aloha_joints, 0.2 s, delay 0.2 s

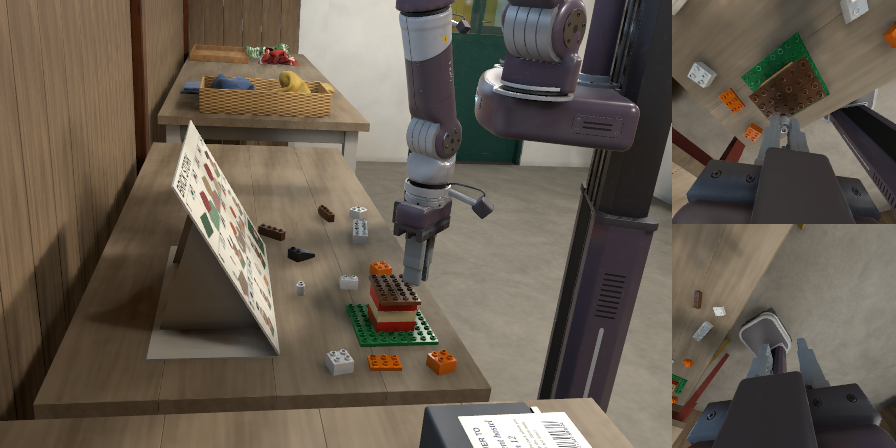R joints 38 -3 37 114 0 31 -18, 285 -361 323, 1 0 -100, -33 -94 0, 37. L joints 53 46 31 119 0 -16 -75, 202 378 107, 0 0 -100, -37 -93 0, 14. Torso joints 806. Base. Camera 142 1306 525, 19 -92 -35, -97 -23 7
[0.930, 0.806, 0.542, 2.074, -0.009, -0.285, -1.306, 0.15, 0.658, -0.052, 0.653, 1.988, 0.002, 0.546, -0.320, 0.40, 0.806, 0.000, 0.000, 0.000]

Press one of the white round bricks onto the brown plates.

[0.936, 0.851, 0.552, 2.036, -0.008, -0.302, -1.311, 0.00, 0.658, -0.052, 0.653, 1.988, 0.002, 0.546, -0.320, 0.40, 0.806, 0.000, 0.000, 0.000]
